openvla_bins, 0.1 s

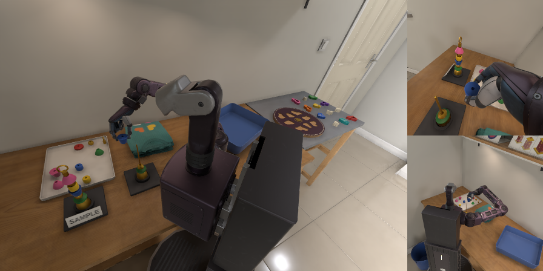R -302 6 672, 8 96 26, -92 17 -36, 17, tips 13 18 104, 13 57 105, 5 38 53, -9 36 48, -18 34 43. Base. Camera 656, 10 -77 -63

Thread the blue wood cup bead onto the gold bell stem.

137 124 123 129 120 122 6 128 128 128 128 128 128 128 128 128 128 128 128 128 128 128 128 128 128
